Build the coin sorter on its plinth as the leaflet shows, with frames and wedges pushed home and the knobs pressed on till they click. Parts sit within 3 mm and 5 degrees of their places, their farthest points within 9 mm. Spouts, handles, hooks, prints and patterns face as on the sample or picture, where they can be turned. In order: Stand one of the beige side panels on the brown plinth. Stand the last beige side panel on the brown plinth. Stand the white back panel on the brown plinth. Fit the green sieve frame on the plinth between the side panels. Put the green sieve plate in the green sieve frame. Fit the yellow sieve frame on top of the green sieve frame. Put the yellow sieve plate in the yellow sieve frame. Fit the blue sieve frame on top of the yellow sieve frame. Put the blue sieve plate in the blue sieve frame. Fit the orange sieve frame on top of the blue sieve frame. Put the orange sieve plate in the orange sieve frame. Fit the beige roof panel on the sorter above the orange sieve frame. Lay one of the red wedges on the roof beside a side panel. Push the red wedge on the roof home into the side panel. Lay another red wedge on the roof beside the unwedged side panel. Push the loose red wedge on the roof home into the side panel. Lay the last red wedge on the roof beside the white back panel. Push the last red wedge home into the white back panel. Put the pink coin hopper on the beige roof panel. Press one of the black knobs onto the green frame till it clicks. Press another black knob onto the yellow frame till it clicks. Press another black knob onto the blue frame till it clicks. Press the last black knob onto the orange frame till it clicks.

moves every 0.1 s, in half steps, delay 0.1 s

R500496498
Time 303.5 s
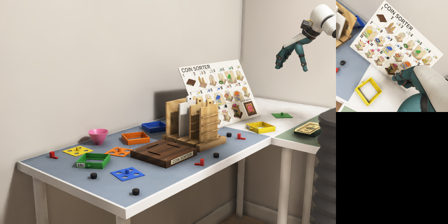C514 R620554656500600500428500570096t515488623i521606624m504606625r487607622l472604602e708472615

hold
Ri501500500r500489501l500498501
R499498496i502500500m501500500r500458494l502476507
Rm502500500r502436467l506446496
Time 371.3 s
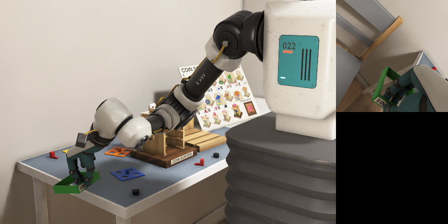C514 R444608502504599510410499544000t515539624i524554625m506554625r490543556l478542551e508574553

R571490452494464508500
R574488458495464512500
R571490469495466514500
R569494479495470515500
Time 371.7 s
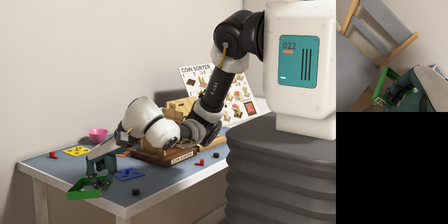C514 R458606492496600506402495520000t515539624i524554625m506554625r490543556l478542551e527585548

R557496488497476515500
R540498495496484511500
R522498497498490507500
R510498498
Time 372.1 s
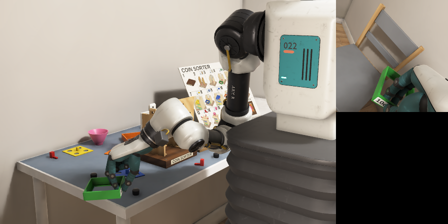C514 R469605489486599502401486503000t515539624i524554625m506554625r490543556l478542551e550587545

hold
hold
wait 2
R499500496
hold
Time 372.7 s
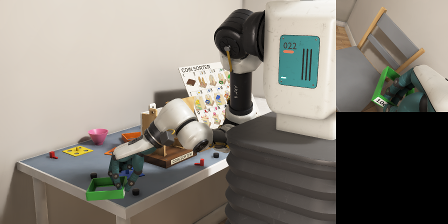C514 R471605489484599501401484501000t515539624i524554625m506554625r490543556l478542551e553587546

hold
hold
B499500497
B496502489
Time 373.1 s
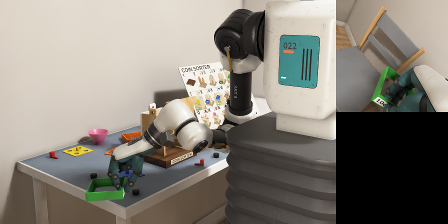C514 R470606490485599501401485502000t515539624i524554625m506554625r490543556l478542551e553587546

B492504477
B488506465
B484508454
R504496499500500502500t500510497m500493497 B481510443
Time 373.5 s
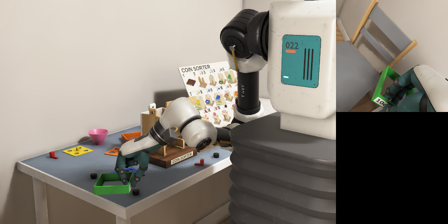C514 R475606500485599502402485509000t515539624i524554625m506554625r490543556l478542551e560587549

B479512436
B477513431
B475513427
B474514424
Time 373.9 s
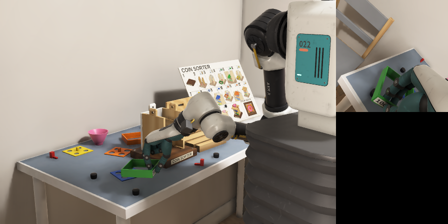C514 R491606524485599505406484529000t515539624i524553625m507554625r490543556l478542551e583587554

B474514423
B476514426
B477513430
B479511438
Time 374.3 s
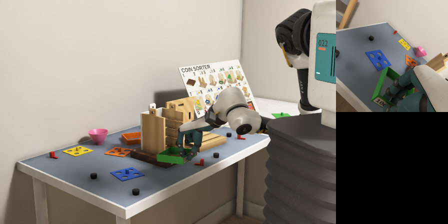C514 R516606548486599509415484550000t515539624i524553625m507554625r490543556l478542551e612587556

B481510445
B485508456
B489506465
B493504478
